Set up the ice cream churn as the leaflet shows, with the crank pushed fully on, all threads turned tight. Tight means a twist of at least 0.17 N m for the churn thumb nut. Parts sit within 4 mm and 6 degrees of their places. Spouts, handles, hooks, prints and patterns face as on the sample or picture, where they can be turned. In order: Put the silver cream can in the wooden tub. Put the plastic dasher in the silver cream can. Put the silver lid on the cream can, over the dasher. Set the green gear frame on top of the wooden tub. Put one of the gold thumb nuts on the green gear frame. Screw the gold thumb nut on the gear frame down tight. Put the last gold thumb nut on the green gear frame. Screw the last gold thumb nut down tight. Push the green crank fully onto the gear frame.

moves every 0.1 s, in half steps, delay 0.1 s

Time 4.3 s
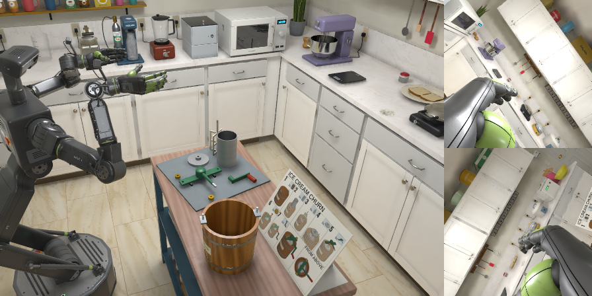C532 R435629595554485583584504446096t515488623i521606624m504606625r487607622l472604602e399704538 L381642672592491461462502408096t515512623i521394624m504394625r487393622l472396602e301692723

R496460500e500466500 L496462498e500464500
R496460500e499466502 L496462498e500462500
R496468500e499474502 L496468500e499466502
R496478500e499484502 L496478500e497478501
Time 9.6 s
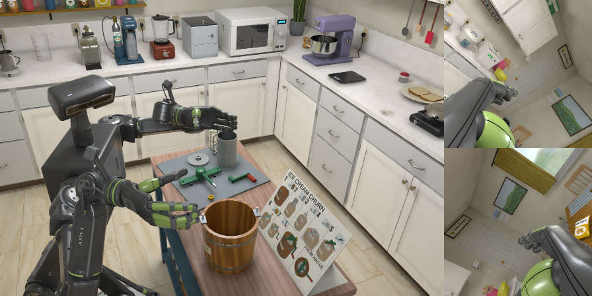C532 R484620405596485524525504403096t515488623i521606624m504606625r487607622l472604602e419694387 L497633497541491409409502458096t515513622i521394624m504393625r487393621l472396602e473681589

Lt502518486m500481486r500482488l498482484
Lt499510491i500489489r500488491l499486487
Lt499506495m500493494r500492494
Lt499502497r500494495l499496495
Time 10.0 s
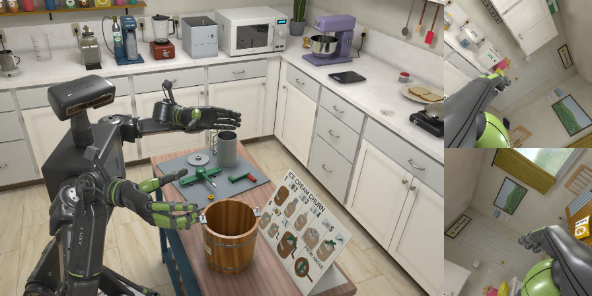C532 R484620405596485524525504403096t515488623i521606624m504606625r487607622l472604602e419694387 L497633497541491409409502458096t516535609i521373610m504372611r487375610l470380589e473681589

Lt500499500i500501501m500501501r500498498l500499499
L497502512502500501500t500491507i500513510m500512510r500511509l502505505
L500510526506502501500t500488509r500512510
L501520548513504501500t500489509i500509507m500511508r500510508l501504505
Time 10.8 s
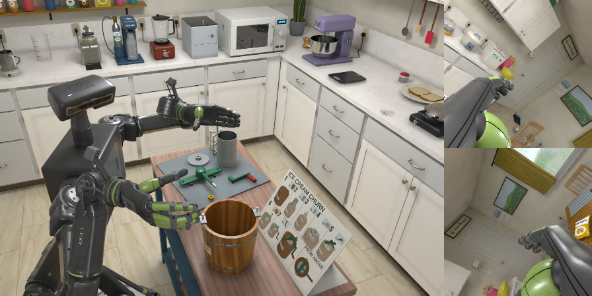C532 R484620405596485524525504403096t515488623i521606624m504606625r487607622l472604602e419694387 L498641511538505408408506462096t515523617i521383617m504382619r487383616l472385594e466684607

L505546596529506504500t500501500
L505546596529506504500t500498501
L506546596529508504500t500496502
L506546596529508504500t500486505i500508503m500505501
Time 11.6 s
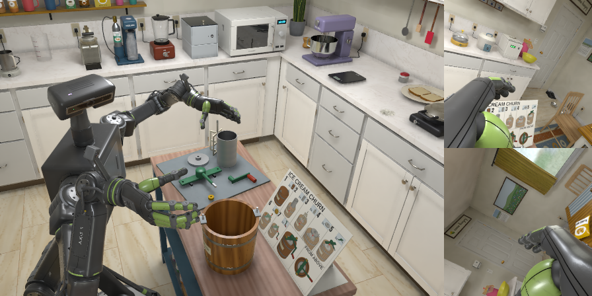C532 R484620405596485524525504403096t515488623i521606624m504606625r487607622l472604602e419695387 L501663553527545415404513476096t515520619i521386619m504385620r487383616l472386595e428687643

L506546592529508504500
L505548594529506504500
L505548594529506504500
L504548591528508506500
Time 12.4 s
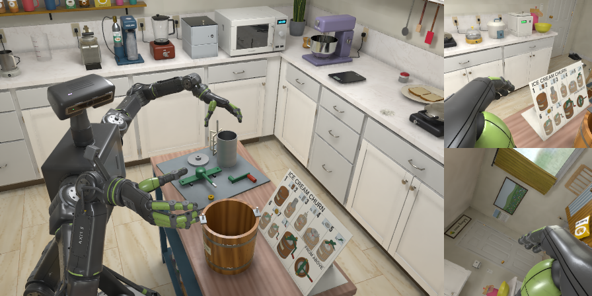C532 R484620405596485524525504403096t515488623i521606624m504606625r487607622l472604602e419695387 L504686595515578439401513492096t515522618i521385619m504383620r487383616l472386595e406681649

L505548589529508504500
L505548589529506504500
L507548590529506504500
L507550590529506504500
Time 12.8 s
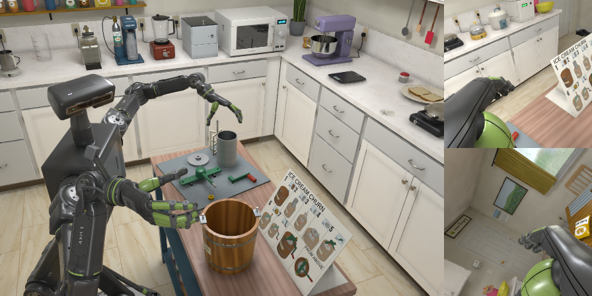C532 R484620405596485524525504403096t515488623i521606624m504606625r487607622l472604602e419695387 L505698616509589456401511501096t515522618i521385619m504383620r487383616l472386595e405681649

L507550590531506505500
L505548589529508504500
L505550589529508504500
L505550589529506504500
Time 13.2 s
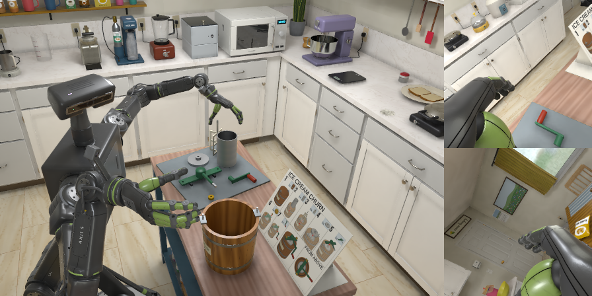C532 R484620405596485524525504403096t515488623i521606624m504606625r487607622l472604602e419695387 L507709636504597475401507508096t515522618i521385619m504383620r487383616l472386595e407683649

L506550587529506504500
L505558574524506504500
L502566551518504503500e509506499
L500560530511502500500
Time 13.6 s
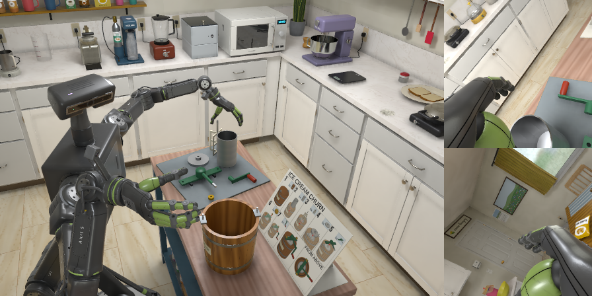C532 R484620405596485524525504403096t515488623i521606624m504606625r487607622l472604602e419695387 L508722656500600495401501514096t515522618i521385619m504383620r487383616l472386595e412686648

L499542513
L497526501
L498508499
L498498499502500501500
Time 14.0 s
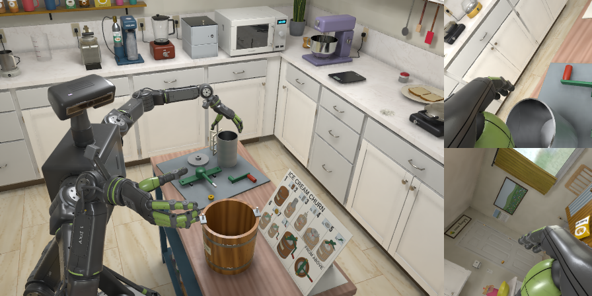C532 R484619405596485524525504403096t515488623i521606624m504606625r487607622l472604602e419695387 L508733660500600499401500515096t515522618i521385619m504383620r487383616l472386595e412687648

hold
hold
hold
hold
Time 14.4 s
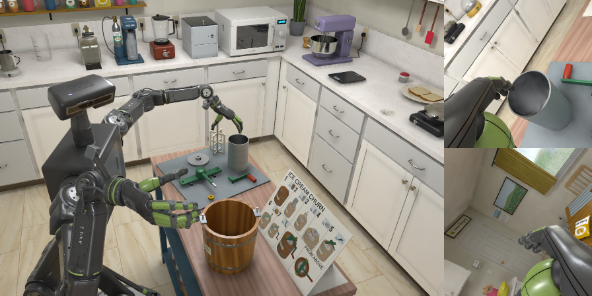C532 R484620405596485524525504403096t515488623i521606624m504606625r487607622l472604602e419695387 L508733660500600500401500515096t515522618i521385619m504383620r487383616l472386595e412687648

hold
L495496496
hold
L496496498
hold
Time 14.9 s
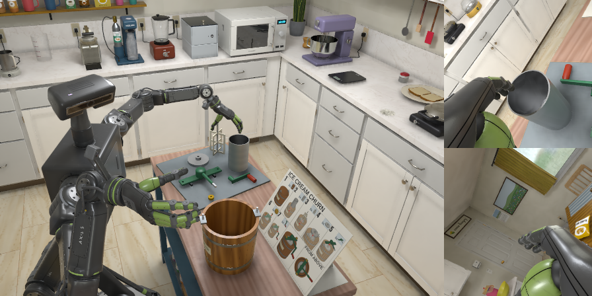C532 R484620405596485524525504403096t515488623i521606624m504606625r487607622l472604602e419695387 L508733660500600500401500515096t515522618i521385619m504383620r487383616l472386595e412687648

hold
L512496503
L531496505
L558498503
L571500496
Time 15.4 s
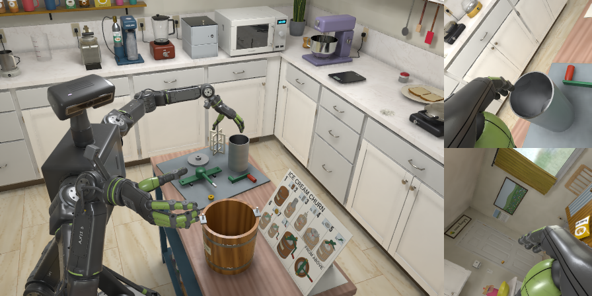C532 R484619405596485524525504403096t515488623i521606624m504606625r487607622l472604602e419695387 L511732661500600500401500515096t515522618i521385619m504383620r487383616l472386595e416689647

L559498469
L536496448
L509496449
L492496464
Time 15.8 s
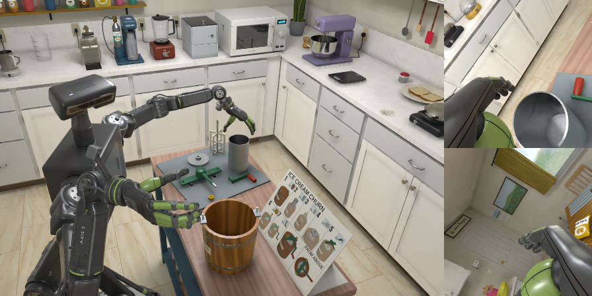C532 R485620405596485524525504403096t515488623i521606624m504606625r487607622l472604602e419695387 L524732655499600500401499515096t515522618i521385619m504383620r487383616l472386595e428693642

L490498483
L496498494498500499500
hold
hold
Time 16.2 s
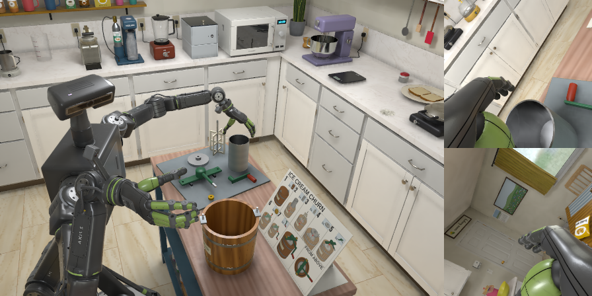C532 R484619405596485524525504403096t515488623i521606624m504606625r487607622l472604602e419695387 L523732650500600500401500515096t515522618i521385619m504383620r487383616l472386595e426693643

hold
hold
L496496500
hold
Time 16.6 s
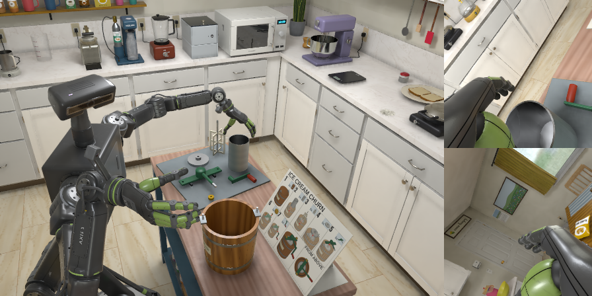C532 R484620405596485524525504403096t515488623i521606624m504606625r487607622l472604602e419695387 L523732650500600499401500515096t515522618i521385619m504383620r487383616l472386595e426693643

hold
hold
L498512499t500497501i500501501m500502501r500502501l500502502
L498528499t500493502i500504501m500503500
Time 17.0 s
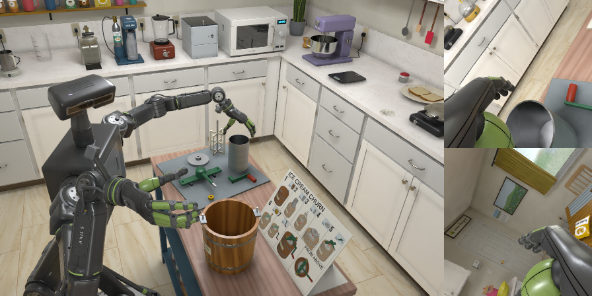C532 R484620405596485524525504403096t515488623i521606624m504606625r487607622l472604602e419695387 L523733650500600499401500515096t515522618i521385619m504383620r487383616l472386595e426693643

L498540499t500497501i500502501m500502501
L498544499t500501499
L498540499502500501500t500503499i500498500
L498530499
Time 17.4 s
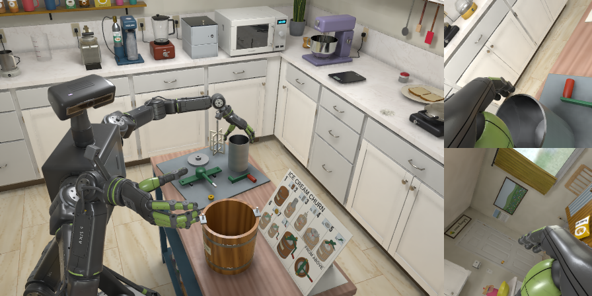C532 R484620405596485524525504403096t515488623i521606624m504606625r487607622l472604602e419695387 L523742650500600499401500515096t515519619i521387620m504386621r487384617l471388597e426695643

L498514499
hold
L498498499
hold
Lt500496503i500508504m500506504r500506504l500505503
Lt500490506i500514506m500512505r500512505l501510507
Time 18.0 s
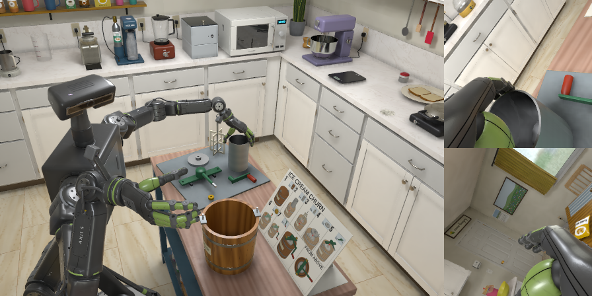C532 R484620405596485524525504403096t515488623i521606624m504606625r487607622l472604602e419695387 L523745650499600500401499515096t515520618i521386620m504386621r487384617l471388597e426697642

Lt500488506i500514505m500512504r500513504
Lt500488504i500499500m500512502r500512502l500509506
Li500502501m500499500r500503500l500503502
Lt501471506i499513504m500504501
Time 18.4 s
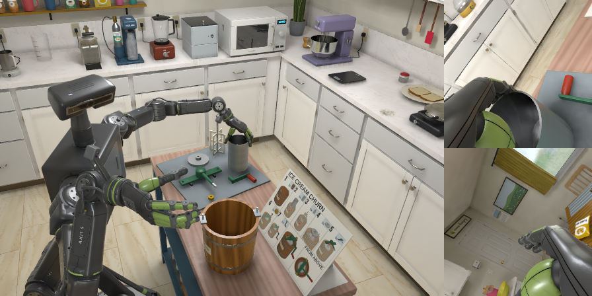C532 R484620405596485524525504403096t515488623i521606624m504606625r487607622l472604602e419695387 L523745650499600500401499515096t515516621i521393623m504396625r487398621l472398604e426696642

Lt501456504i499527506m500510501
Lt501452502i499531506m500514501r500502501
Lm500515501r501507502
Lr501509502
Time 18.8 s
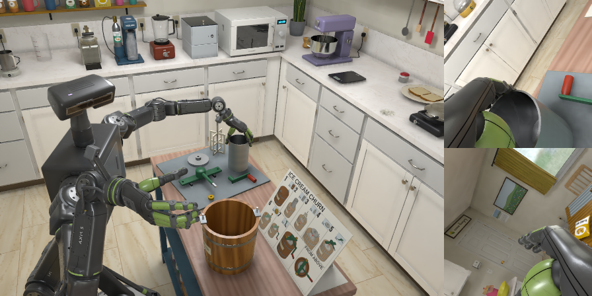C532 R484620405596485524525504403096t515488623i521606624m504606625r487607622l472604602e419695387 L523745650500600500401500515096t515508624i521392623m504395625r487397621l472399604e426696642

hold
Li499529505m501515501
hold
L498498499
L498484499500500500500
L498464499
L499432497
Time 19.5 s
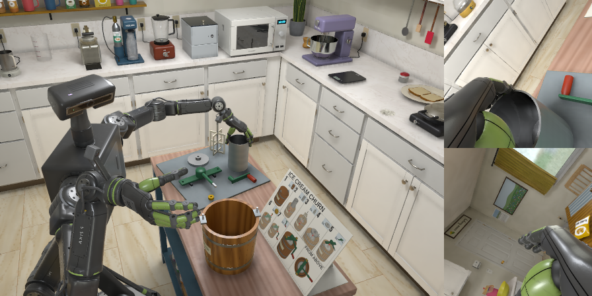C532 R484620405596485524525504403096t515488623i521606624m504606625r487607622l472604602e419695387 L523744650499600500401499515096t515509623i521394623m504395626r487398622l472399604e426696642

L496406494
L495394481500504500500
L494394465500508500500e507472499
L492412438500512500500e506472501
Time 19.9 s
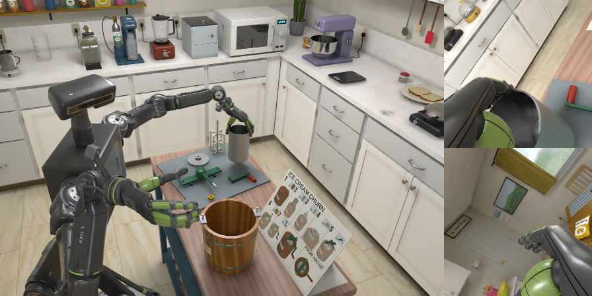C532 R484619405596485524525504403096t515488623i521606624m504606625r487607622l472604602e419695387 L523727649499600500401499516096t515509624i521394623m504395626r487398622l472399604e427692643

L489434415500516500500t500456502e504484500
L487454399500522500500
L487464394500522500500
L488466390498522499500
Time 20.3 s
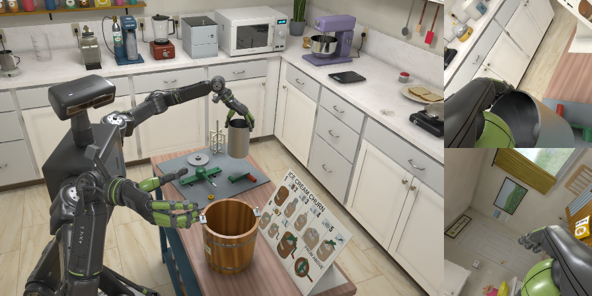C532 R484620405596485524525504403096t515488623i521606624m504606625r487607622l472604602e419695387 L521713632499600501404499528096t515510623i521394623m504395626r487398622l472399604e428688643

L488466392498522499500
L488468392500522500500
L488468392500522500500
L486466392498524499500
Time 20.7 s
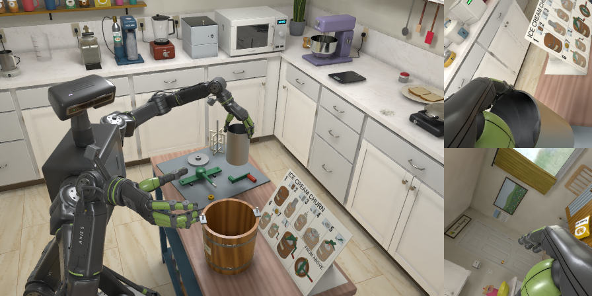C532 R484620405596485524525504403096t515488623i521606624m504606625r487607622l472604602e419695387 L519706608500600501410500543096t515510623i521394623m504396626r487399622l472399604e433688641

L485468393498524499500e542494474
L487468394500522500500e546490470
L487468394499522502500e551492463
L488468392498522499500t499457502i498528505m501515501r501508501e552488459
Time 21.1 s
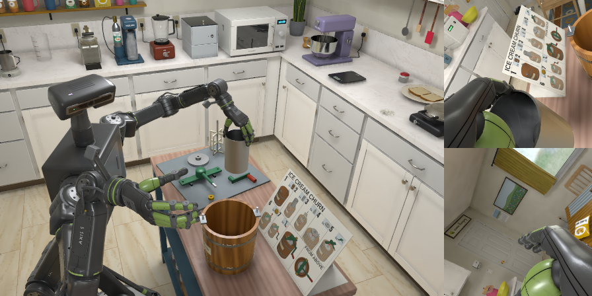C532 R484620405596485524525504403096t515488623i521606624m504606625r487607622l472604602e419695387 L516699582500600500420500560096t515510623i521394623m504396626r487399622l472399604e445687633

L487468394498522499500e552488455
L484466395500522500500
L485466393500522500500
L487468394498522499500
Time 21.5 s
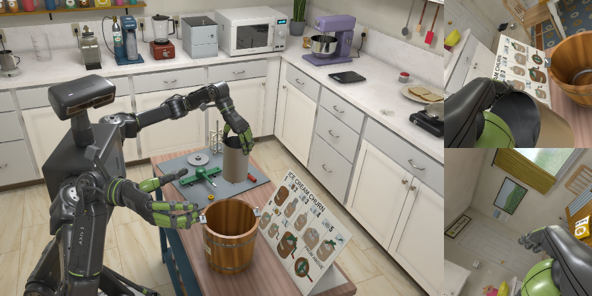C532 R484620405596485524525504403096t515488623i521606624m504606625r487607622l472604602e419694387 L514694561500600500430500571096t515510623i521393623m504396626r488399622l472399604e453685625

L487468394498522499500
L486468396500522500500
L486468396500522500500
L486468396498522499500
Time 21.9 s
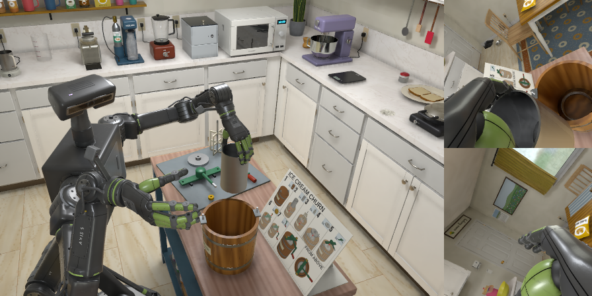C532 R484620405596485524525504403096t515488623i521606624m504606625r487607622l472604602e419695387 L512688538499600500443499582096t515510623i521393623m504396626r488399622l472399604e465681610

L486468396498522499500
L486478400498522499500e526472420
L488494408500520500500
L491534440498514499500
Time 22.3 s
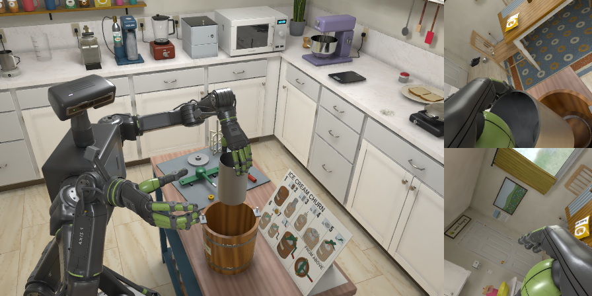C532 R484620404596485524525504403096t515488623i521606624m504606625r487607622l472604602e419694387 L510682514499600500457499590096t515510623i521393623m504396626r488399622l472399604e472675593

L493574475t499458502i499530505m500515501
L496596498
L498598506
L498596504
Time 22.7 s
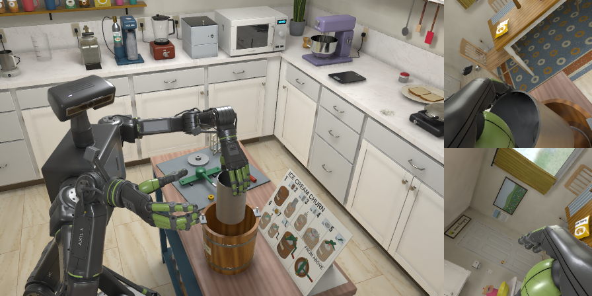C532 R484620404596485524525504403096t515488623i521606624m504606625r487607622l472604602e419694387 L509696505499600500463500593096t515510623i521394623m504396626r488399622l472399604e473683589

L497594501
L497592501e490544513
L497584503e489540510
L498562504501500498500
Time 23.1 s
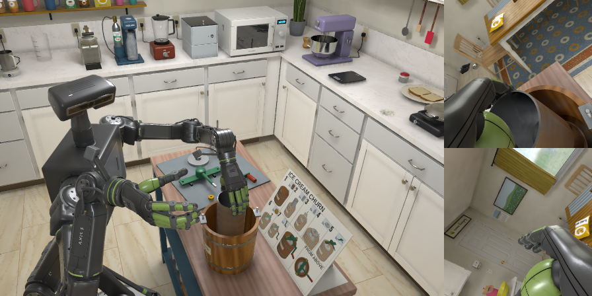C532 R484620404596485524525504403096t515488623i521606624m504606625r487607622l472604602e419694387 L509718505499600500463500593096t514510623i521394624m504396626r488399622l472399604e471696593

L498540504
L497514503
hold
L497494501t501459503r501508501
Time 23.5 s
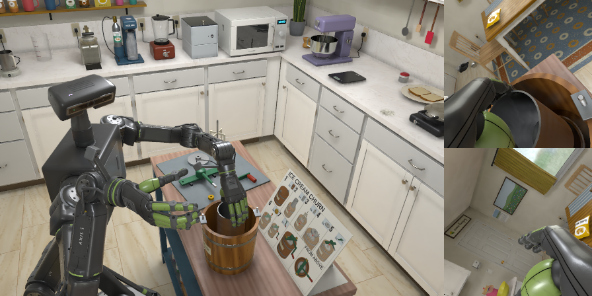C532 R484620405596485524525504403096t515488623i521606624m504606625r487607622l472604602e419694387 L509728506500600500463500593096t514510623i521394624m504396626r488399622l472399604e469701594

hold
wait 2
L498496504
L498498504
hold
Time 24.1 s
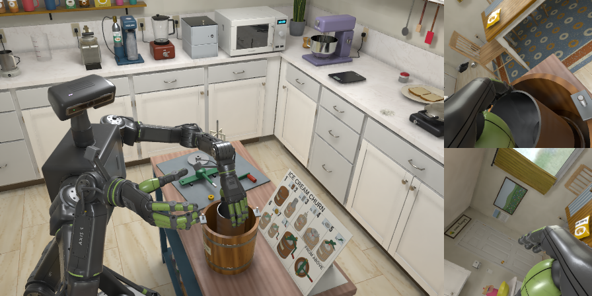C532 R484620405596485524525504403096t515488623i521606624m504606625r487607622l472604602e419694387 L509728506500600500463500593096t515511623i521394624m504396626r488399622l472399604e469701594

hold
hold
L494510504
L492526503
L492540503499500497500
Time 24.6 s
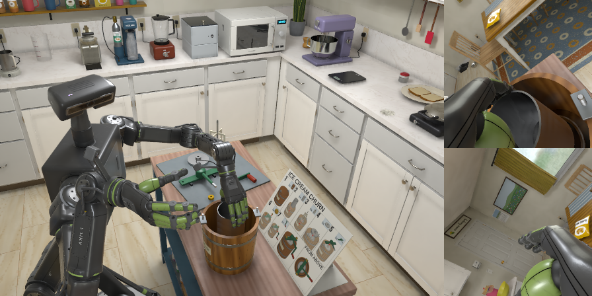C532 R484620405596485524525504403096t515488623i521606624m504606625r487607622l472604602e419694387 L509730506500600500463500593096t515511623i521394624m504396626r488399622l472399604e469702594

L495542502
L497536503
L497526503
L498518504
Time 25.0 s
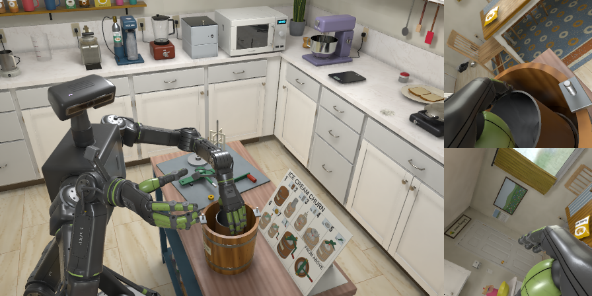C532 R484620405596485524525504403096t515488623i521606624m504606625r487607622l472604602e419694387 L508739506501600499463501593096t515511623i521395624m504396626r488399622l472399604e467707595

L499510502
L497504501
hold
hold
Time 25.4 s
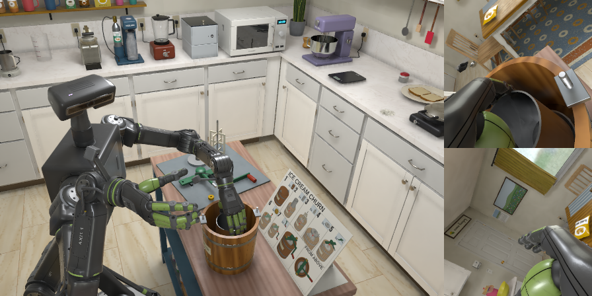C532 R484620405596485524525504403096t515488623i521606624m504606625r487607622l472604602e419694387 L508742506501600499463501593096t515511623i521395624m504397626r488399622l472399604e466709596

L497500503t500479504i499515504m500507501r500504501
Lt501500500i500501500m500501500r500501500
Lt500502500i500498499m500498500r500498500l500498499
Lt500503499i500497498m500496498r500496500l500497498
Lt500506497i500490493m500490494r500486495l500490493
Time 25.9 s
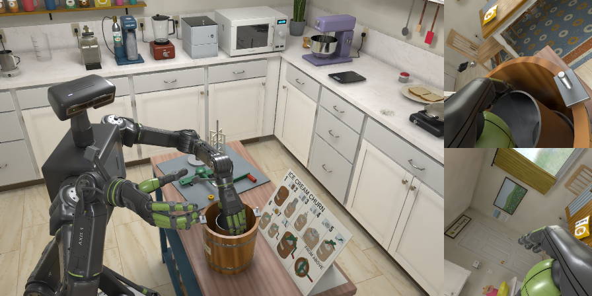C532 R484620405596485524525504403096t515488623i521606624m504606625r487607622l472604602e419694387 L508742506501600499463501593096t515515622i522392623m504395626r487398622l472398604e466709596

Lt500511493i500487491m500488492r500486494l500490493
Lt500509494i500491494m500493496r500490495
Lt500502497i500499500
Lt500498501i500505504
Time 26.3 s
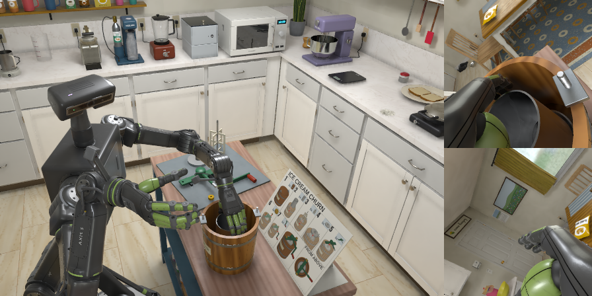C532 R484620405596485524525504403096t515488623i521606624m504606625r487607622l472604602e419694387 L508743506501600500463501593096t515525616i522380615m504384619r487384617l472390598e466709596

Lt497497502
Lt498498501
Lt501499500
L499490502
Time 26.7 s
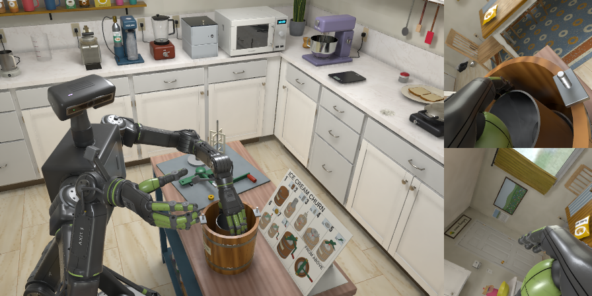C532 R484620405596485524525504403096t515488623i521606624m504606625r487607622l472604602e419694387 L508743506501600500463501593096t513521618i521385619m504385620r487384616l472389598e466709596

L499476502
L499456502
L497438501
L497426501
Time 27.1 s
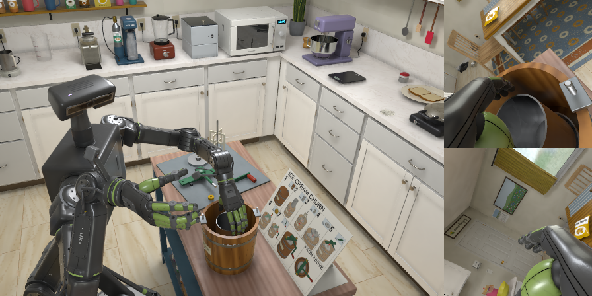C532 R484620405596485524525504403096t515488623i521606624m504606625r487607622l472604602e419694387 L508736506501600500463501593096t515521618i521386619m504385620r487384616l472389598e467707595

L497420501
L497430503
L498450504
L499472502e506478496
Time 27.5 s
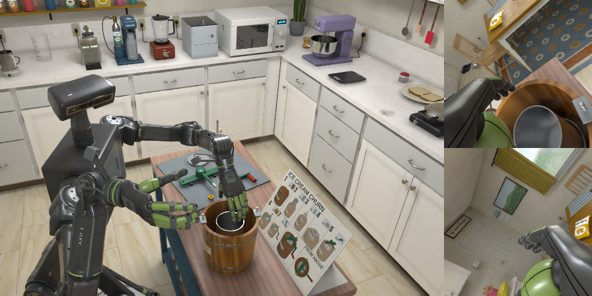C532 R484620405596485524525504403096t515488623i521606624m504606625r487607622l472604602e419694387 L508721506501600500463501593096t515521618i521386619m504385620r487384616l472389597e470699594

L499488502
hold
L497498503
hold
L497498512499500497500t500491506i500510506m500511506r500512505l500515509
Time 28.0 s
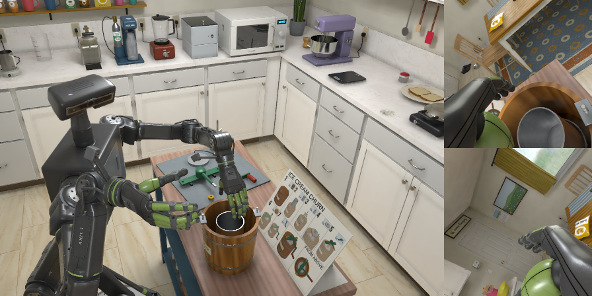C532 R484620405596485524525504403096t515488623i521606624m504606625r487607622l472604602e419694387 L508719506501600500463501593096t515521618i521386619m504385620r487384616l472389597e470696594

L499498528499496493500t500489506m500511505
L499496552498490488500i499512505m500511504r500511504
L499494578498486484500t500488502i499513502m500511501r500509501l500510504
L497494599498484480500t500490501m500513500r500514501l500512502
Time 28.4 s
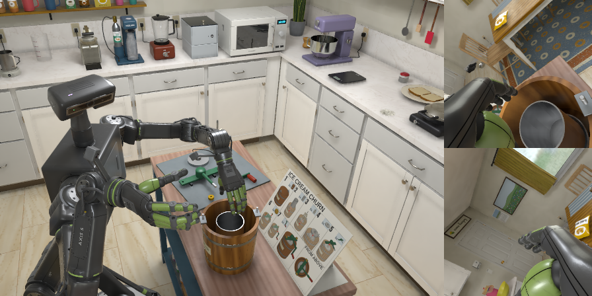C532 R484620404596485524525504403096t515488623i521606624m504606625r487607622l472604602e419694387 L508719512506600499460503592096t515512623i521395625m504395625r487395621l473404607e468697600

L495494607498482480500i500512500m500513500r500513500l500513502
L496494610498480480500t500493500i500512500m500512500r500513500l500510500
L497494612498480480500t500487500i500512500m500512500r500512500l500510500
L496494611497480481500t500487500i500512500m500512500r500512500l500510500
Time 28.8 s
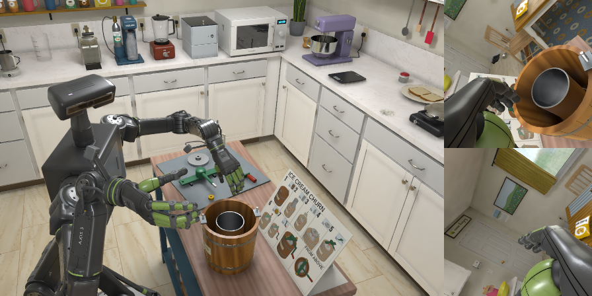C532 R484620405596485524525504403096t515488623i521606624m504606625r487607622l472604602e419695387 L508718534521598499449512585075t515501624i521410625m504410625r487410621l473419610e456699620

L496494611496480483500t500488500i500512500m500512500r500512500l500510500
L496496611497480486500t500489500i500512500m500512500r500512500l500503500
L496496611497480488500t500489500i500512500m500512500r500512500l500503500
L496494611497480488500t500489500i500505500m500505500r500505500
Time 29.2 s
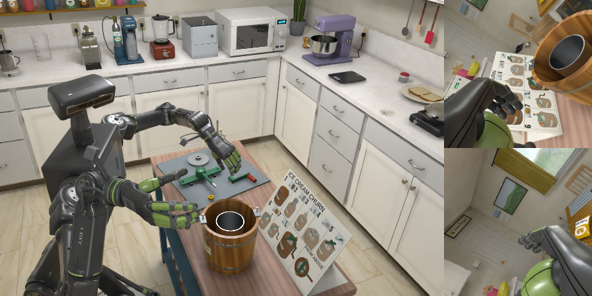C532 R484620405596485524525504403096t515488623i521606624m504606625r487607622l472604602e419695387 L508717558534594501439521576046t515486624i521425625m504425625r487425622l473430610e436697637

L495494609498480490500t500490500i500505500m500505500r500505500
L494496611497478492500t500497500i500503500m500502500r500502500
L493496608496478494500t501484496i500512498m500507499
L493496608495480496500t500495499i500503499m500501500
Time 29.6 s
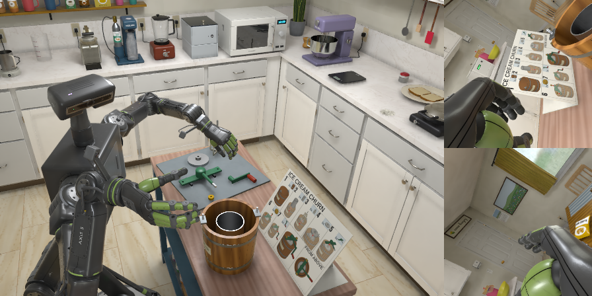C532 R484620405596485524525504403096t515488623i521606624m504606625r487607622l472604602e419695387 L508716583541591505429529565027t515475624i521433625m504433625r487433622l473431610e416689647

L492494610495480496500t501482495i500508497m500504498
L490496609494478498500t499505502i500495501m500498501
L490496609494478499500e442464503
L489496611493480501500t499510503e451470498
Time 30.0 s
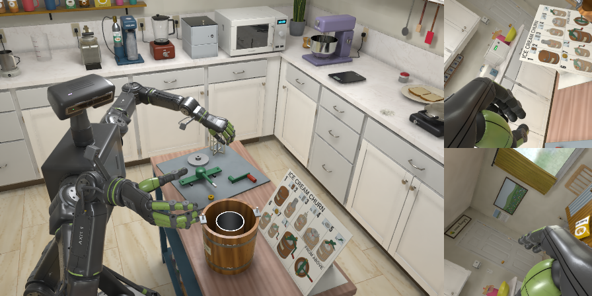C532 R484620405596485524525504403096t515488623i521606624m504606625r487607622l472604602e419695387 L506715607543590508421533551008t516462621i521440623m504436624r487433622l473431610e399678650

L489494611495480502500
L490496609493478506500
L490496609492478508500
L488498608492480509500
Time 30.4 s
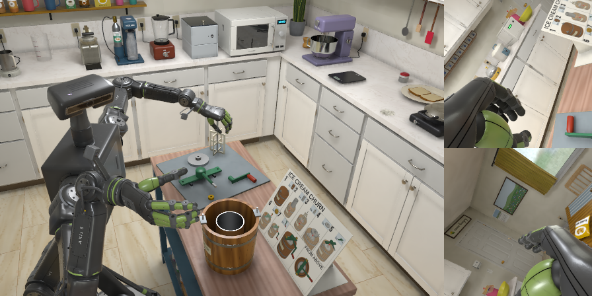C532 R484619405596485524525504403096t515488623i521606624m504606625r487607622l472604602e419695387 L504714631539591509413534536022t515472624i521435625m504434626r487434622l473431610e390672649

L486496609492480509500
L486496609489478510500
L486496609490478513500
L484496608488480517500
